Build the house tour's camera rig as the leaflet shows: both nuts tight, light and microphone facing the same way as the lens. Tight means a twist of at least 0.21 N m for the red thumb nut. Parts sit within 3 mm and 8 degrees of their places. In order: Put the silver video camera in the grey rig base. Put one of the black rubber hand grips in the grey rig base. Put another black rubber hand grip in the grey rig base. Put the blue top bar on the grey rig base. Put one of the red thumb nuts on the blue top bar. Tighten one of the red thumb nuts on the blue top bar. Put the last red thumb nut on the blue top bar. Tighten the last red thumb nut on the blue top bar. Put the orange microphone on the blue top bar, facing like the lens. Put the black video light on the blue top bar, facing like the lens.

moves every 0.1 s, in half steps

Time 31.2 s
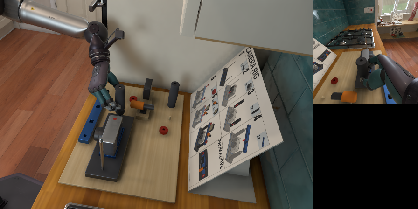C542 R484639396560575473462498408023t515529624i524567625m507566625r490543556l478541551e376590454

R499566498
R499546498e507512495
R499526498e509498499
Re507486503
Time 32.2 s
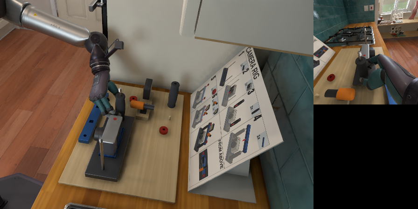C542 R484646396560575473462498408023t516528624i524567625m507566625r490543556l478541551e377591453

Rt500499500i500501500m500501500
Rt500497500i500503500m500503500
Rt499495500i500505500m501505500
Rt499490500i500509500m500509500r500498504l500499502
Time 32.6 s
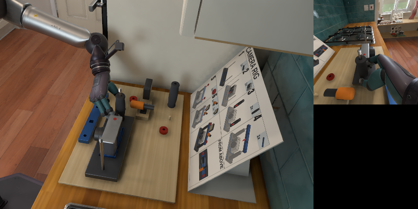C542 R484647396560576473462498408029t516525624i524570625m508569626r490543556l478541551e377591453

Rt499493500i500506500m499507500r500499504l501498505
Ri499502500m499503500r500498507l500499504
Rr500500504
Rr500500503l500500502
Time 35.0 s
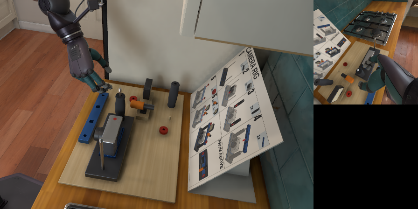C542 R475615398558577527504530405046t515516624i524577625m507578626r490540566l479539560e373525444

R573452503492454481500
R583460503490454478500
R591462505490454478500
R596464504490454478500
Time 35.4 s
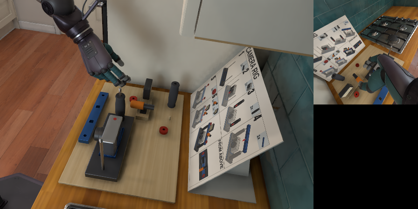C542 R488608399556573540533525409046t515516624i524577625m507578626r490540566l479539560e385508426

R598460508488452476500
R599458509490452475500
R597462510490452475500
R594470513492452474500
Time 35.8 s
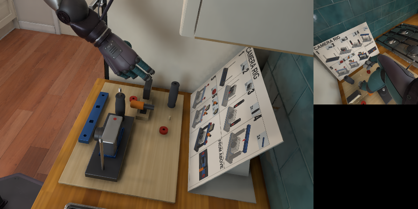C542 R503603400553569549556514419046t515516624i524577625m507578626r490540566l479539560e400499400

R587490513491452477500
R579512516492452479500
R570538517494450485500
R564560519494448492500
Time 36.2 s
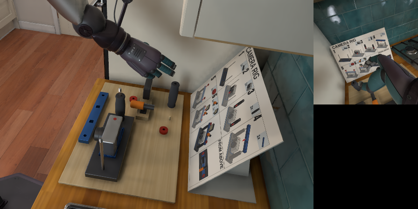C542 R514602403549567557574504432046t515516624i524577625m507578626r490540566l479539560e413503381

R555584520495448496500
R546606521496446501500
R540626523496446501500
R534638525495448503500
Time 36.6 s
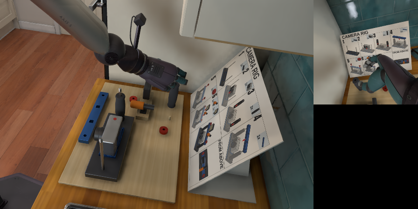C542 R524617408530568567591500459046t515516624i524577625m507578626r490540566l479539560e428518362

R530636523494452502500
R526630523495454503500
R520606515496464501500
R514570503
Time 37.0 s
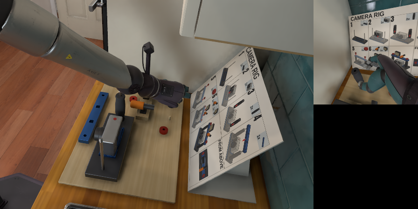C542 R528637413512570570599500483046t515516624i524577625m507578626r490540566l479539560e437546341

hold
R498518497
R496508501
hold
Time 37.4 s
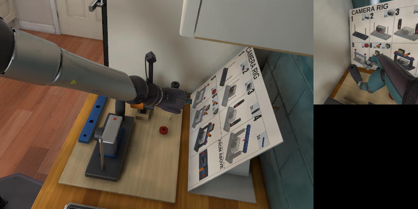C542 R529641412510571570599500487046t515516624i524577625m507578626r490540566l479539560e437556335

hold
hold
hold
R498520518501498502500
R499540537
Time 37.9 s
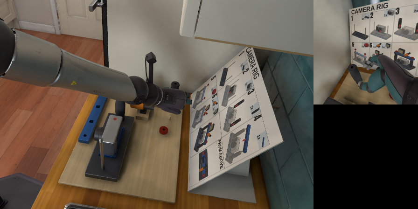C542 R529642412509571570599500487046t515516624i524577625m507578626r490540566l479539560e437557335

R501552550
R501548548
R501534533
R499518520
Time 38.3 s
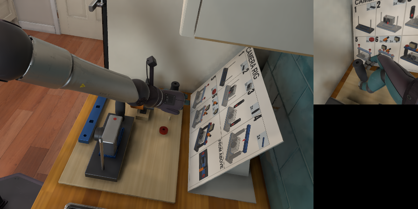C542 R529649419508571570599501488046t515516624i524577625m507578626r490540566l479539560e440562342

hold
R498502504
hold
hold
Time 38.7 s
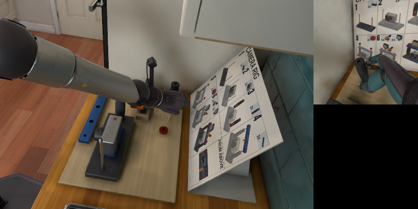C542 R530651421508571570599501488046t515516624i524577625m507578626r490540566l479539560e441563343

hold
hold
Rt500512500i500488500m500488500
hold
Rt500511500i500488500m500487500
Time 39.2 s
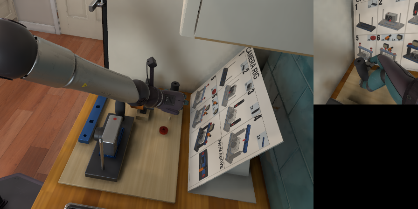C542 R530651421508571570599501488028t515525624i524568626m507569626r490540566l479539560e441563344

Rt500503500
Rt500508498i499495499m499496498r500500499l500501499
Rt502520494i498492497m499492496r500500497l501500497
Rt503529489i498488495m499488493l501500497
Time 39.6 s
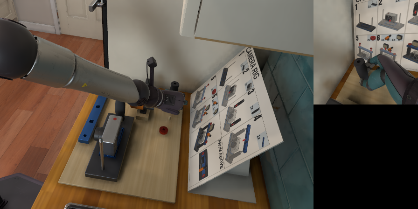C542 R530651421508571570599501488024t515526624i523565626m506566626r490540565l479539559e441563343

Rt503527490i498487495m500488494r500500497l501500497
Rt502527490i498484495m500486494r500500497l501500497
Rr500500497
Rm499486495r500500497l500500498
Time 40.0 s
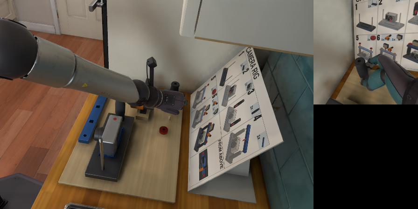C542 R530651421508571570599501488023t515528624i523566625m507565625r490540562l479539555e441563344

Rr500500497l500500498
hold
Rr500501498l500501498
hold
R496490498
R496476498r499501499l500501499
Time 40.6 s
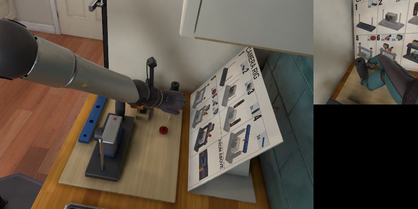C542 R530651421508571570599501488022t515527624i523565625m506565625r491541558l479540552e441563344

R495462496500502500500
R490450492500504500500
R476444475500510500500r500501499l500501499
R454436447498522501500
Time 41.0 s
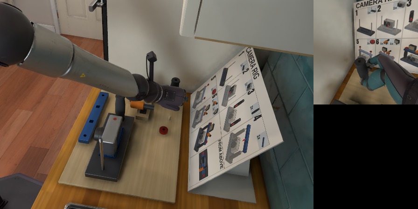C542 R529645420509571570599501486022t515527624i523565625m506565625r490541557l478541551e440554345

R435428416498532501500
R423422395497542502500
R419420383498546501500
R418422382497546502500e429362559
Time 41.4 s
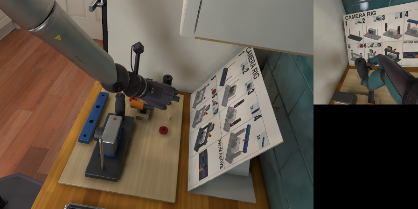C542 R519634407521571567595501468022t515527624i523565625m506565625r490542556l478542551e434529355

R416426383497546502500
R415428384497546502500
R413432385498546501500
R411436386498546501500
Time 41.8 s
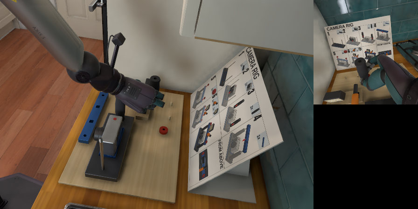C542 R507623389536572559584502447022t515527624i523565625m506565625r490542556l478542551e422511361

R410442385497548502500
R410446385497548502500
R410450385498550504500
R409454383498550504500
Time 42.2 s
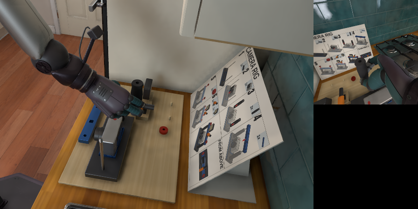C542 R495615371549573547568501427022t515527624i523565625m506565625r490542556l478542551e410500365

R408456381498550504500
R408458381497550502500
R418468396498544501500
R438490421498532501500
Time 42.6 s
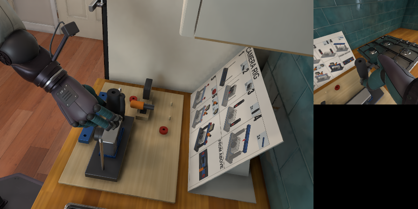C542 R482608353558574532547501412022t515527624i523565625m506565625r490542556l478542551e399493368

R460506450499520503500
R478512472
R488508486498506501500
hold
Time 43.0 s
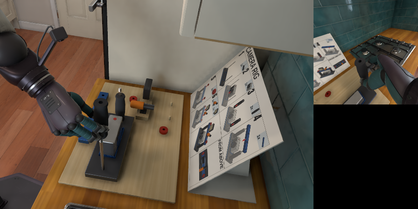C542 R478609346560575527539501408022t515527624i523565625m506565625r490542556l478542551e398492368

hold
hold
hold
R496508498501500497500
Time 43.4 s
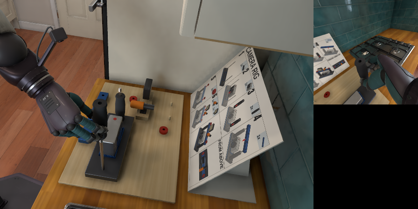C542 R477609346560575526539501408022t515527624i523565625m506565625r490542556l478542551e399492368

R494514499501500494500
R493518497503500493500
R494516499
R494512499
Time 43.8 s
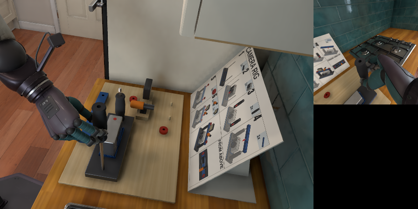C542 R477612346563573527539501408022t515527624i523565625m506565625r490542556l478542551e402494367

R494510499
hold
R497504499
hold
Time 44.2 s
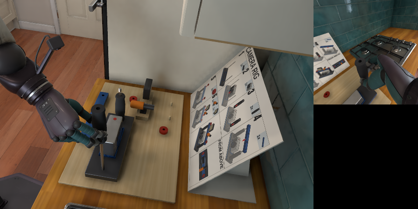C542 R477613346563573527539501408022t515527624i523565625m506565625r490542556l478542551e403495366

hold
hold
R497502499
R497506499
hold
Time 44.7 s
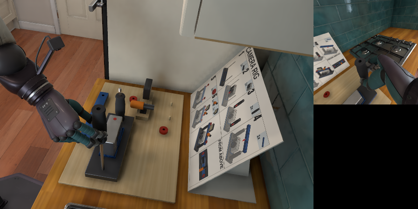C542 R477614346563573527539501408022t515527624i523565625m506565625r490542556l478542551e404495366

R496504498
R496502498
hold
hold
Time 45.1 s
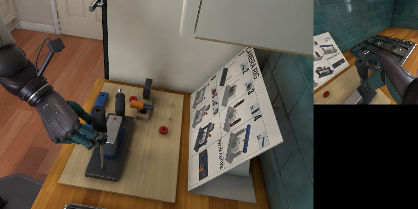C542 R477614346563573527539501408022t515527624i523565625m506565625r490542556l478542551e404496366

hold
R497502499
R497508499
R497510499
R499512498e518510505
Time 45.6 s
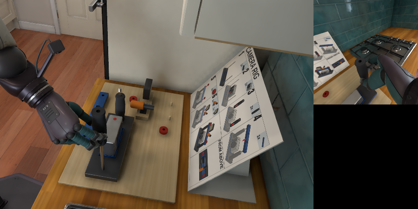C542 R477615346563573527539501408022t515527624i523565625m506565625r490542556l478542551e405496366

hold
R497508499
hold
hold
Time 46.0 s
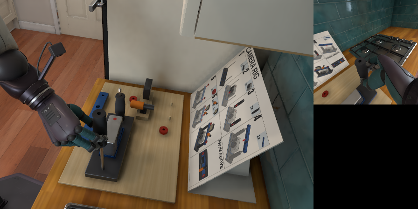C542 R477617346563573527539501408022t515527624i523565625m506565625r490542556l478542551e407497366

R496526498
R497554499
R497580499
R497590499
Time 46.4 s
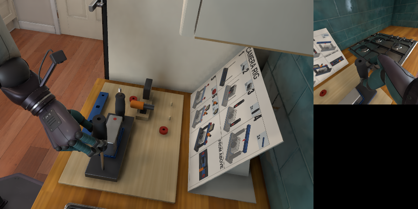C542 R477623346563573527539501408022t515527624i523565625m506565625r490542556l478542551e413502365

R497592499
R494592499
R497588499
R496582498
